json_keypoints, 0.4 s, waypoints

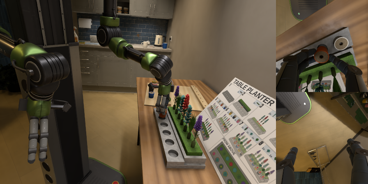R 137 -267 119, 7 -35 -93, 89 -40 22, 126, tips 0 -75 146, 12 74 147, -12 74 147. L 385 204 81, 7 -4 -100, 7 100 -3, 30, tips 0 24 145, 12 -23 146, -12 -23 146. Base. Camera 542 -451 453, -38 83 -40, 89 44 6
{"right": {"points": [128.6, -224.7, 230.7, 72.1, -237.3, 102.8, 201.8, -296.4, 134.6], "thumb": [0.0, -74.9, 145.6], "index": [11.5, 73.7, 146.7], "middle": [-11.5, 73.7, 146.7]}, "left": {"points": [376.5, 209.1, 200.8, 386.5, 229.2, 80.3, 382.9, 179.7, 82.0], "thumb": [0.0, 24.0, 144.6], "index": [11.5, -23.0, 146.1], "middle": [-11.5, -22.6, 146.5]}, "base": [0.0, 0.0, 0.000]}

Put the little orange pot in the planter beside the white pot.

{"right": {"points": [128.8, -224.8, 230.8, 72.5, -236.9, 102.7, 201.9, -296.6, 134.8], "index": [11.5, 73.6, 146.8], "middle": [-11.5, 73.6, 146.8]}, "left": {"points": [375.9, 208.4, 190.7, 385.8, 221.7, 70.6, 383.7, 187.1, 71.6], "thumb": [0.0, 11.0, 140.6], "index": [11.5, -12.5, 143.1], "middle": [-11.5, -10.1, 142.5]}, "base": [-0.2, 0.3, 0.000]}
